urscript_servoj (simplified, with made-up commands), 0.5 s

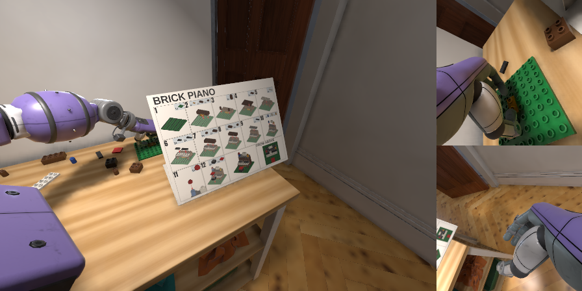R joints 108 74 -37 91 -70 91 -118, 508 -315 271, -14 81 -56, 86 -19 -48, 37, tips 15 21 124, 24 73 125, 6 72 125, -10 40 66. L joints 77 94 -55 85 97 -33 -34, 501 596 19, 12 32 -94, -95 30 -2, 16, tips 17 -25 106, 17 -69 108, 6 -43 74, -10 -40 66. Torso joints 259. Base. Head 35 35. Camera 201 50 398, 67 47 -57, 57 -82 0
right: servoj([1.8875, 1.2850, -0.6398, 1.5857, -1.2205, 1.5849, -2.0537])
right: rq_move(157)
right: set_thumb([0.015, 0.021, 0.124])
right: set_index([0.024, 0.073, 0.125])
right: set_middle([0.006, 0.072, 0.125])
right: set_ring([-0.010, 0.040, 0.066])
left: servoj([1.3410, 1.6377, -0.9638, 1.4759, 1.6958, -0.5763, -0.6003])
left: rq_move(213)
left: set_thumb([0.017, -0.025, 0.106])
left: set_index([0.017, -0.069, 0.108])
left: set_middle([0.006, -0.043, 0.074])
left: set_ring([-0.010, -0.040, 0.066])
set_torso([0.259])
set_base([0.000, 0.000, 0.0000])
set_head([0.6091, 0.6114])

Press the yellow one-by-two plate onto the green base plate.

right: set_thumb([0.015, 0.020, 0.124])
right: set_index([0.024, 0.072, 0.126])
right: set_middle([0.007, 0.073, 0.125])
left: servoj([1.3348, 1.6328, -0.9691, 1.4705, 1.6908, -0.5634, -0.6008])
left: rq_move(212)
left: set_index([0.017, -0.069, 0.107])
left: set_ring([-0.010, -0.041, 0.066])
set_base([0.000, 0.000, 0.0001])
set_head([0.6065, 0.6114])
